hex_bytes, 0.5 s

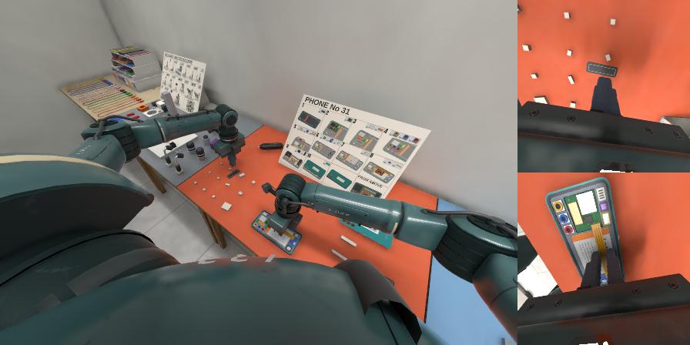R 76 538 253, -1 100 1, 61 0 79, 11. L -107 494 515, 0 100 0, 71 0 71, 0. Base. Head 28 47. Camera 558, 0 73 68, 100 0 0

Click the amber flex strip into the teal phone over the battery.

800803806800800800D80800800800800800800FFF800800800800800
